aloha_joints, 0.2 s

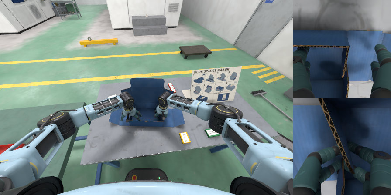R joints 61 18 -92 60 71 -67 -43, 509 -111 19, -1 1 -100, 2 100 1, 0, tips 18 3 126, 19 16 128, -19 6 125, -19 -7 125. L joints 54 27 -79 80 59 -79 -38, 476 116 55, 1 1 -100, 2 100 1, 112, tips 19 66 131, 19 -66 131, -19 -71 129, -19 66 131. Torso joints 810. Base. Head 0 50. Camera 125 -1 706, 64 0 -76, 0 -100 0
[0.936, 0.468, -1.382, 1.394, 1.022, -1.372, -0.664, 1.00, 0.019, 0.066, 0.131, 0.019, -0.066, 0.131, -0.019, -0.071, 0.129, -0.019, 0.066, 0.131, 1.061, 0.321, -1.609, 1.055, 1.243, -1.167, -0.743, 0.00, 0.018, 0.003, 0.126, 0.019, 0.016, 0.128, -0.019, 0.006, 0.125, -0.019, -0.007, 0.125, 0.810, 0.000, 0.000, 0.000, 0.001, 0.872]

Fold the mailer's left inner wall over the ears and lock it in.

[0.999, 0.523, -1.353, 1.493, 1.089, -1.457, -0.658, 1.00, 0.019, 0.065, 0.131, 0.019, -0.066, 0.131, -0.019, -0.067, 0.131, -0.019, 0.067, 0.131, 1.044, 0.289, -1.618, 0.999, 1.231, -1.142, -0.747, 0.00, 0.019, 0.021, 0.113, 0.019, -0.008, 0.118, -0.019, -0.009, 0.116, -0.019, 0.008, 0.116, 0.810, 0.000, 0.000, 0.000, 0.002, 0.872]
